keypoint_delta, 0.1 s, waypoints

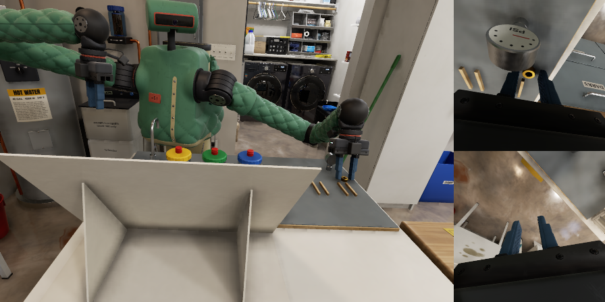R -380 204 708, -7 99 -10, 83 0 -56, 30. L 413 387 675, 0 95 -31, 100 0 2, 33. Base. Camera 1314, 3 43 90, 100 -6 0

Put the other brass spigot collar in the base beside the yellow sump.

R500500500500500501499500500 L499499501467499498532500499 B500500500
